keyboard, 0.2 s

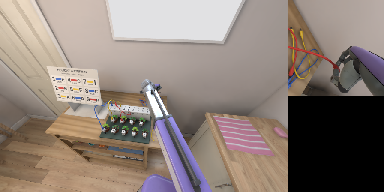R 135 599 685, 56 82 -6, 16 -3 99, 0, tips 17 37 103, 19 58 103, 7 33 70, -8 28 65, -17 31 57. Base. Head 18 43. Camera 1686, 0 68 74, 100 0 0

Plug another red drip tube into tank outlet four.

> d19 r40 s9 j3
